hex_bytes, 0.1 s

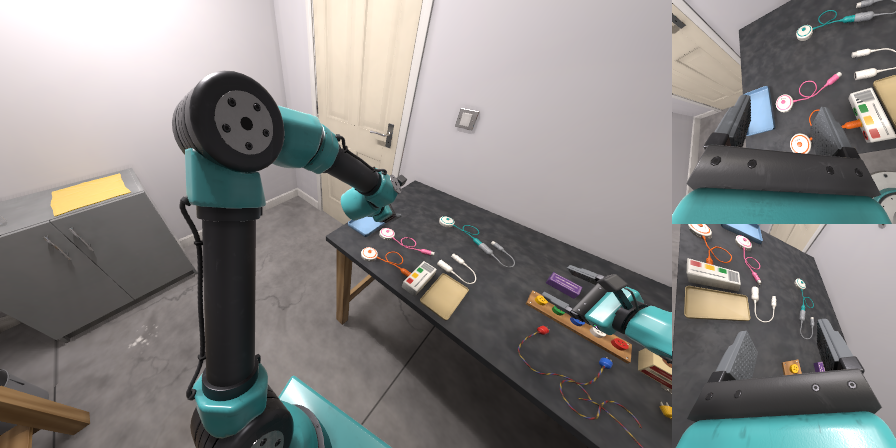R 546 462 312, -24 37 90, 63 -65 43, 75. L 178 444 608, 61 51 60, 38 48 -79, 75. Camera 710, 0 65 76, 100 0 0

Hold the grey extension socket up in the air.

79C8478C789882F6523BE87782D8C276782287F3BE
